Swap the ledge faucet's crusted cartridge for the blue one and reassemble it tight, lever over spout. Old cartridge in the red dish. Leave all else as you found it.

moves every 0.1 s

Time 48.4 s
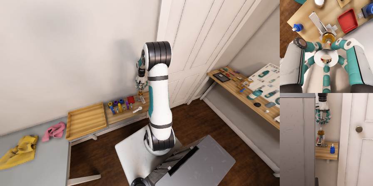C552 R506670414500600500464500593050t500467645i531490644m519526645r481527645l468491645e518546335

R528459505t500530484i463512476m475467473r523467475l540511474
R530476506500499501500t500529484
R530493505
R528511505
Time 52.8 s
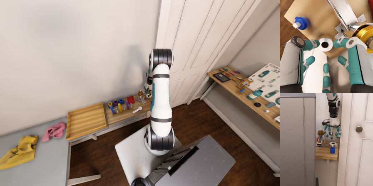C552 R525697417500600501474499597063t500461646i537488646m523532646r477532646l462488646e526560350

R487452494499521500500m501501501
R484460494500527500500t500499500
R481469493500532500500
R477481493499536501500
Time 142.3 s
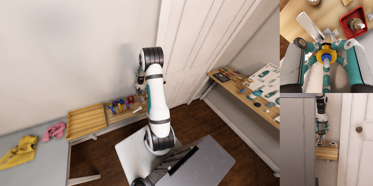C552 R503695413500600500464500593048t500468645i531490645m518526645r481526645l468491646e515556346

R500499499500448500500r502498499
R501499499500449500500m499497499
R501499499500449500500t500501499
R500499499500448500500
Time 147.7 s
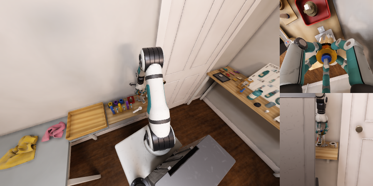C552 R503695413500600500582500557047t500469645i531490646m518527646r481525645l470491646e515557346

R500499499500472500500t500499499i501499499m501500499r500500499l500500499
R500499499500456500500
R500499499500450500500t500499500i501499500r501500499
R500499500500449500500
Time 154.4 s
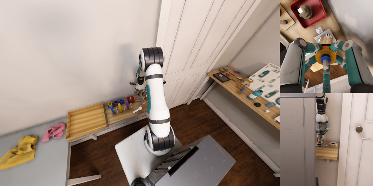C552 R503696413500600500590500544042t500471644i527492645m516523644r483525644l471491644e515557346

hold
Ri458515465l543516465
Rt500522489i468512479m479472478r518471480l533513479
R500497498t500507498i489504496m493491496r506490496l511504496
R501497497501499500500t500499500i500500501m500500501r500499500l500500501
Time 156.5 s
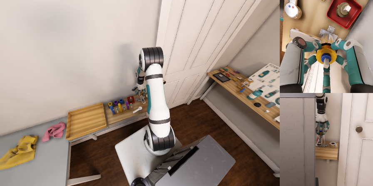C552 R503695413500600500515500599049t500467644i530490645m518526645r482527645l469490645e515556346

R500500499t500500502i503499501m502503501l502501501
R500500500501501500500t500503501l504501501
R500499500501502500500t500504501m501501501l504501501
R500499499500505500500t500504500l499500500
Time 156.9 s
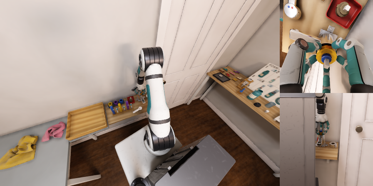C552 R503695413500600501517499599053t500468647i533489646m520528646r479529646l470490647e515556346

R500499499500508500500t500511495i484506494m490486494r510485494l517506492
R500499500500511500500t500524486i465512480m478470480r522470480l535511477
R500498500500513501500t500535476i455515464m471461463r528461464l547514460
R500498500500513501500t500533477i457514465m473463465r526464466l546513461
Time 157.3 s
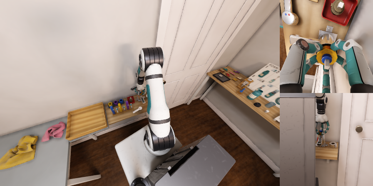C552 R503696413499600500534500594043t500472645i528491645m517525645r482524644l473492645e515557346

R500497500500514500500t500532478l545513463
R500497500500514500500i458514466r527465468l544514463
R500497500501514500500m475462466
R501497500501514500500
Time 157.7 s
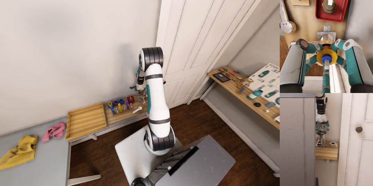C552 R503696413500600500551500586043t500472645i528490644m517525645r482524644l473491645e515557346

R501497500500513500500
R500497500500513500500
R500497500500514500500
R501497500500514500500
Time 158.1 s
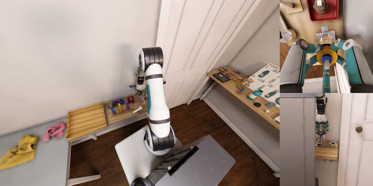C552 R503696413500600500569500572043t500472645i528490644m518525645r482524644l473492645e515557346

R501497500500514500500
R501497500500514500500
R501497500500514500500r526465468l544512464
R501497500500513500500
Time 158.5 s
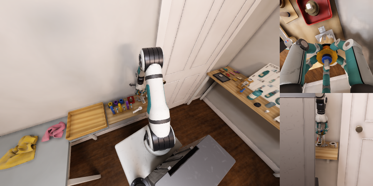C552 R503696413500600500583500556043t500472645i528490644m518525645r482524644l473492645e515557346

R501497500501513500500
R501497500501510500500
R501497500500506500500
R501497500500503500500
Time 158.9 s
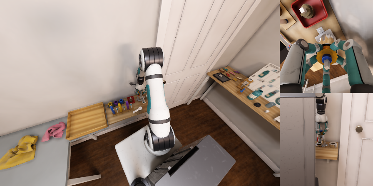C552 R503696413500600500589500545043t500472645i528490644m518525645r482524644l473491645e515557346

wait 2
Rt500519490i473510484m484476484r516478485l528508483
Rt500502499i497501499m498497499r502497499l503501499
R501497500500499500500t500499500i500500501m500500501r500500501l500500501
R501497500500498500500i500500499m500501500r500501500l500500499
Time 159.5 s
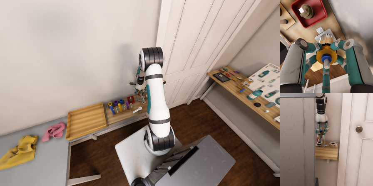C552 R503696413500600500590500545045t500470645i529490645m518526645r481525645l472491646e515557346

R501498499500495500500t500500499i500500499l501500499
R501499499500489500500i500500499m501500499r500501499l500501499
R501499499500473500500t500499499i501499499m502501499r500502499l499500499
R501499499500457500500i501499500
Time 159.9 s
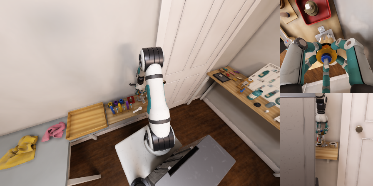C552 R503695413500600500582500557049t500469645i531489645m519527645r480526645l470490646e515556346

R500499499500449500500t500499500r500501500
R500499499500449500500m500500501
R500499499500464500500m499500500r500499500
R501500499500483500500
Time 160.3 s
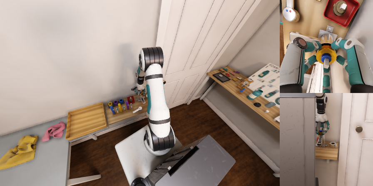C552 R502695413500600500520500598051t500467645i531488645m520528645r480527645l469490645e515556346

R501500499500494500500
hold
hold
Rt500499502i502501502m501501502r499501502l499500502
R500498500t500501502i499502502m500499502r501500502l501501502
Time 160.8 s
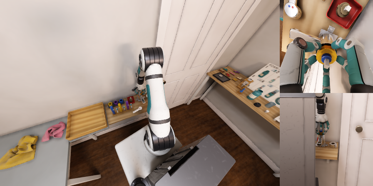C552 R503695413500600500515500599052t500467646i532489646m520528646r480527646l468490646e515556346

R500498500500501500500l502501501
R500499499500502500500t500504500i496502500m498496500r502497500l504501500
R500499499500505500500i496501500m497496500r503496500l501500500
R500499499500511500500t500514494i481506491m488484491r511484492l520506491
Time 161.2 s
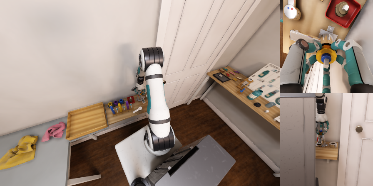C552 R502695413500600500519500598048t500469647i530490647m519526647r481527647l470490647e515556346

R500499499500527500500t500527485i465511477m478470477r522469477l537512475
R501499499500543501500t500533479i459514467m474464467r526464467l544514465
R501498499500550501500t500530481i461513471m475467470r525466470l542513469
R501498499500551500500t500532479i459514468m473465467r526464467l543513466
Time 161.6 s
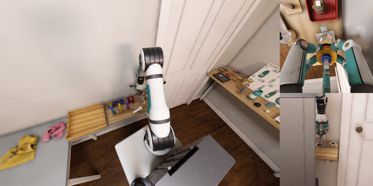C552 R503696413500600500575500566043t500472645i527491645m519523645r483525645l472492645e515557346

R500498500500537500500i458515466m471464465r526463466l544513465
R500497499500518500500t500533477i457515464m470464463r527462464l545513463
R501497499500506500500
Rl545514462
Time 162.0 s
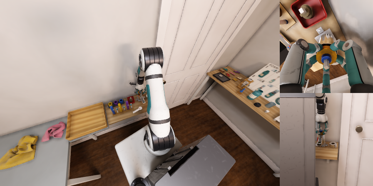C552 R502696413500600500590500544043t500472645i527491645m518524645r482524645l472491645e515557346

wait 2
Rt500522489i470510482m480475482r519474482l531510481
Rt500504498i494502498m496495498r504495498l506502498
R501497499500499500500t500499500i500500501m500500501r500500501l500500501
R501498499500498500500i500500499m500501500r500501500l500500499
R500499499500495500500t500500499i500500499m500500499r500500499l500500499
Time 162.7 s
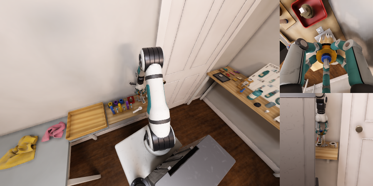C552 R503695413500600500589500545047t500469646i529490646m519525647r481526646l470490647e515556346

R500499499500489500500t500500499m500500499r500500499l500500499
R501499499500473500500t500497499i502499499m502502499r499502499l497500499
R501499499500457500500
R500499499500449500500t500498500i502499500r499502500
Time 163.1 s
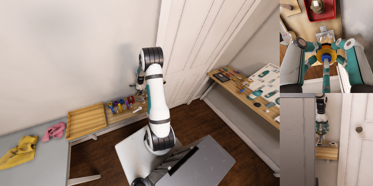C552 R503695413500600500572500570050t500467645i531490645m520527646r480527646l469490646e515556346

R500499499500449500500i502499500
R500499500500464500500t500499501i502499501m500501501l498499501
R501499500500483500500t500498501i502499501m500502501r499501501
R501499499500494500500t500498501i502500501l498499501
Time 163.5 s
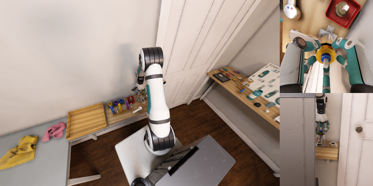C552 R502695413500600500517500599054t500465645i533489646m521529646r479529646l466490646e515556346

Rt500498501i502500501r499501501
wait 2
Rt500502500i498501500m499498500r502498500l502500500
R500500500t500504500i495501500m497496500r503496500l504501500
R500500500500501500500t500504500r503496500
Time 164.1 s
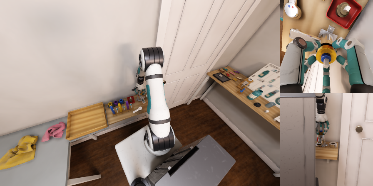C552 R502695413500600500515500599053t500465646i533489647m520528646r480528647l467489646e515556346

R501500499500502500500t500504500i495501500m497496500r503496500l504501500
R501499499500505500500t500504500i496501500m498497500r502497500l499500500
R500499499500511500500t500513495i482506492m489485492r512483491l518506492
R500499499500527500500t500526485i464512476m478470476r522468475l536511477
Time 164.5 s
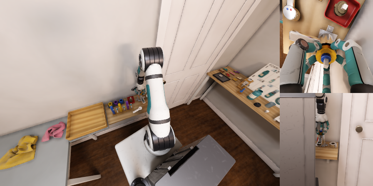C552 R502695413500600500524500597045t500469646i528490647m518524646r482526647l469490646e515557346

R501499499500543501500t500534477i456515463m473463463r528461462l545514465
R501498499500550501500t500532479i458515466m473464466r526462464l543514468
R501498499500551500500t500533478i457515464m472464464r526460462l544514466
R500497499500537500500
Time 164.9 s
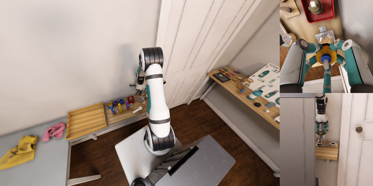C552 R503696413500600500575500566042t500471645i527489645m519522645r486526645l472492645e515557346

R500497499500518500500i457517463m470465464r524459463
R500497499500506500500
hold
hold
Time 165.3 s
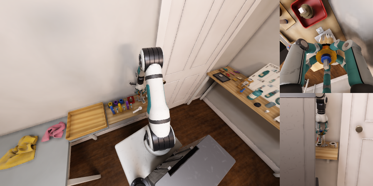C552 R502696413500600500589500545042t500471645i527490645m518523645r485525645l472491645e515557346

Rt500521489i470511482m479475482r517472481l530509483
Rt500504498i494502498m496495498r503494498l506502498
R500498499501499500500t500499500i500500501m500500501r500500501l500500501
R500498499501498500500i500500499m500500499r500501500l500500499
R500498499500496500500t500500499i500500499m500500499l500500499
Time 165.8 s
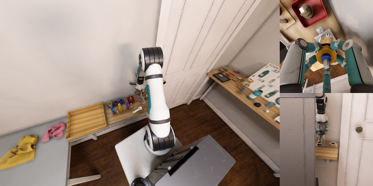C552 R502695413500600501589500546046t500469645i529490647m519524646r483527647l470491646e515556346

R501499499500490500500t500500499i500500499r500500499l500500499
R501499499500473500500t500497500i502499500m501501500r499501499l498499500
R501499499500457500500t500497500i502499500m502501500r499502499
R500499499500449500500i502499499
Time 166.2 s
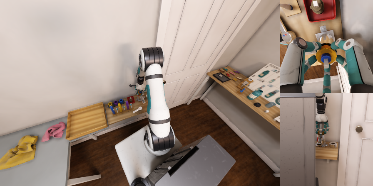C552 R503695413500600501565499576050t500467645i531489646m520526646r482528646l468490645e515556346

R500499499500449500500i502499500m501502500r499502500
R500499499500464500500t500499501i503500501r498501501l499500501
R501500499500483500500t500498501i503500501m500503501r497500501l498499501
R501500499500494500500
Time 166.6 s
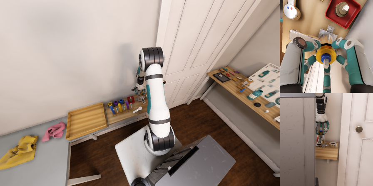C552 R502695413500600501517499599054t500465646i533489646m521528646r480530646l467489646e515556346

Rr498500500
Rt500499501i501500500m501501500
Rl499500500
Ri499500500m499499500r500499500l501500500
Rt500504500i496501500m497496500r502496500l504501500
R501498500t500506500
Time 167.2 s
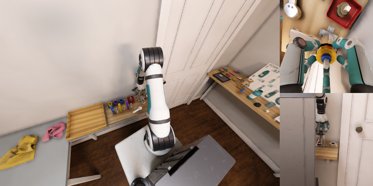C552 R502696413500600500515500599057t500463647i534489646m521529647r479530646l466489646e515557346

R501498500500501500500i496502500m497496500r503496500l504501500
R500498499500502500500t500505500i495502500m497497500r503497500l504502500
R500499499500504500500t500505498i495502498m497496498r503496498l505502498
R500499499500508500500t500519491i476508487m484479487r515479487l525508487
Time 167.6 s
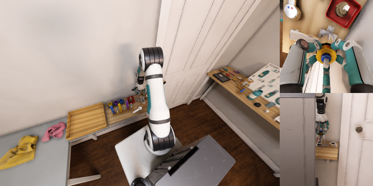C552 R502695413500600500518500598047t500469647i530490647m519525647r481526647l469491647e515556346

R500499500500524500500t500531481i461513472m475466471r524466472l540512471
R500499500500541500500t500532480i460514470m474465468r525464469l542511469
R500498499500550500500t500533479i459514469m473465467r525464468l543510468
R500497499500552500500t500534477i458515466m471464465r525462465l545509465
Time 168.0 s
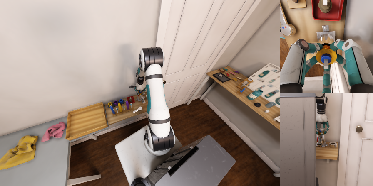C552 R502696413500600500558500582042t500471646i527490645m519522645r484525645l471494645e515557346

R500497499500540500500i458518466m469466464l546507465
R500497500501522500500t500534477i460522466m466468464r519458465l547502465
R501497500501509500500i462524466m463470464r516456465l546500466
Ri462526466m462471464r515455465l546499465
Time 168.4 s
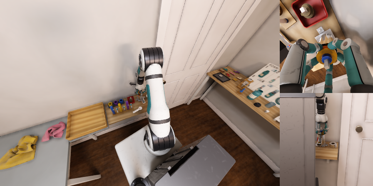C552 R502696413500600500589500546043t500472645i525485645m524518645r491529645l472497644e515557346

Rm461471464r514454464l546500465
Ri462527465m461471463l547501464
Rt500533479i462525466m463470464r516455464l546503465
Rt500517491i478512487m480482486r511475486l525504487
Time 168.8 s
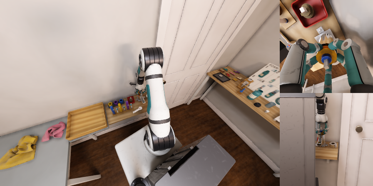C552 R503696413500600500589500547042t500471645i525487645m522520645r488527645l472493645e515557346

Rt500500499i499499500m501499500r501500500l500501500
R500497500500502500500t500499500i500499500m501500500r501501500
R500498499500501500500i500501500r500501500l501500500
R500498499500498500500t500500499i500501499m500500499l501500499
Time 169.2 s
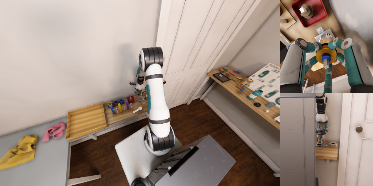C552 R502695413500600500589500546048t500469646i527484645m524520646r488530646l469494646e515557346

R501499499500494500500t500500499i501501499m500501499r500500499l500499499
R501499499500480500500t500497499i503500499m501503499r498502499l498499499
R501499499500462500500t500497500i503500500l498499499
R500499499500463500500i503499500m501502500
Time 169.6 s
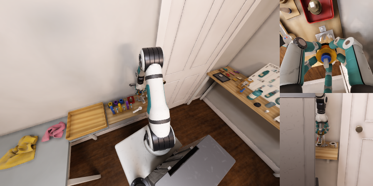C552 R503695413500600500570500571052t500466645i529485645m525523645r487531645l468493645e515557346

R500499499500481500500t500499501i502500501m500502501r498500501
Rt500499501i503502501m498504501r495499501l499498501
R501499499500499500500t500498501i503503501m497505501r494498501l498497501
Ri503503501m497505501r495499501l498497502
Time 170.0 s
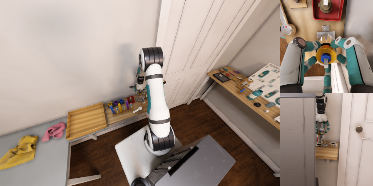C552 R502695413500600500557500582054t500465646i532486646m524525645r483531646l466492645e515556346

Ri503502501
Rr498500501
R500500499t500503500i498502500m498499500r500497500l503500500
Rt500504500i496502500m497497500r502496500l505501500
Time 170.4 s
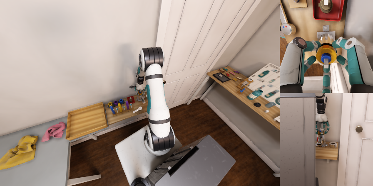C552 R502695413500600500556500583055t500465646i534489646m521529646r479529647l466489647e515557346

R501500499500501500500r503496500l505501500
R501500499500502501500t500504500i496502500m498497500r503496500l505501500
R501499499500503501500t500504500i496501500m498497500r502496500l504501500
R500499499500505500500t500501500i499500500m499499500r500499500l501500500
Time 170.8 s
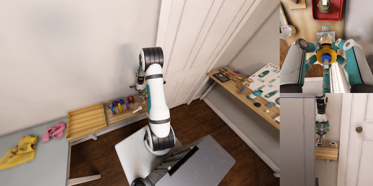C552 R503695413499600500560500580048t500469647i530490647m519526647r481526647l470491647e515557346

R500499500500508500500t500513494i481506490m488484491r512483490l520506490
R500499500500511500500t500526485i464512476m477470477r523468475l537512475
R501499499500513500500t500534477i456516464m472463464r528461462l546514462
R500498500501514500500t500534477i457517464m471463464r526460463l546512463
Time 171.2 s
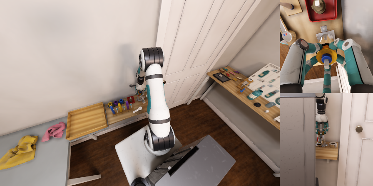C552 R503696413500600500572500569043t500471645i527487645m520523645r486526645l472495645e515557347

R500498500501515500500i457519464l545509464
R500497500500514500500i458521464m468466464r522458463l546506464
R500497500500514500500i459524464l547503464
R500497500500515500500i460526464m465469465r518456464l547501464
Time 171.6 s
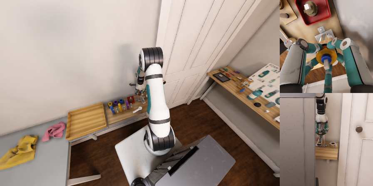C552 R503696413500600500584500553042t500472645i524483644m523519644r490528645l471499645e515557346

R500497500500512500500i462529465m464470465l548498464
Ri463530464m463472465r515454463l549495463
Ri463530464m462473465l550493463
Ri463530465r514453463l550492463
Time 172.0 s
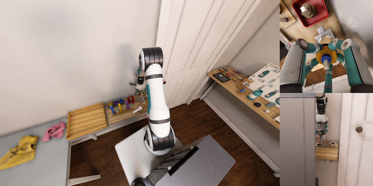C552 R502696413500600500587500549042t500471645i525487645m522519644r490528645l470499645e515557347

hold
R501497499500505500500m462473466r514453463l551491462
R501497499500507500500
R501497498501508500500m462474466r515453462l551491461
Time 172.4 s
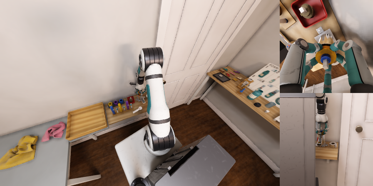C552 R503696413500600500589500546042t500471645i527492645m520520644r487526645l470497645e515557346

R500497498501508500500
R500497498500507500500
Ri461523465m464473466l552491460
R500498498500505500500
